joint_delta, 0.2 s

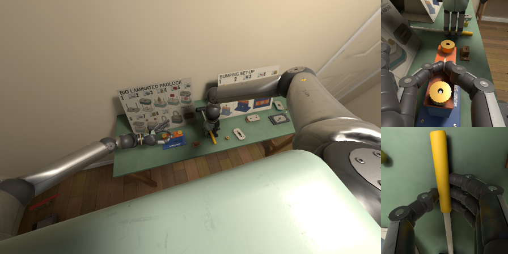R joints 76 41 -110 94 -67 -14 56, 464 -261 872, -5 -9 -99, 3 100 -9, 12, tips 0 -15 145, 23 14 146, 0 14 147, -23 14 147. L joints 46 43 -87 89 -15 29 127, 482 -4 952, 6 -95 -30, -100 -6 -3, 0, tips 0 7 144, 23 -82 144, 0 -6 146, -23 -87 142. Torso joints 888. Base. Head -16 58. Camera 121 -19 1599, 50 -15 -85, -28 -96 0

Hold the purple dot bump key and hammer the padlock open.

R495511503503515497498488t500521490i500488495m500489496r500486494 L500500500500500500500500t500480488i500500500m500532479r500498499 B500500500 E501500
